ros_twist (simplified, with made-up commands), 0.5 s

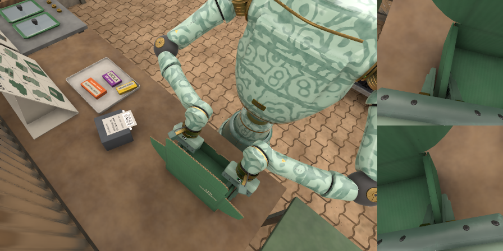R 470 -110 23, 44 1 -90, 4 -100 0, 9. L 457 120 23, 45 2 -89, 3 -100 -1, 20. Base. Camera 712 98 773, -42 -31 -85, -68 73 7

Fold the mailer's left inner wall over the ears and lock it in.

right_twist: {linear: {x: 0.001, y: 0.000, z: 0.030}, angular: {x: 0.01, y: 0.00, z: 0.00}}
right_gripper: {position: 0.028}
left_twist: {linear: {x: 0.002, y: 0.001, z: 0.042}, angular: {x: -0.01, y: 0.00, z: 0.00}}
left_gripper: {position: 0.028}
cmd_vel: {linear: {x: 0.000, y: 0.000}, angular: {z: 0.000}}
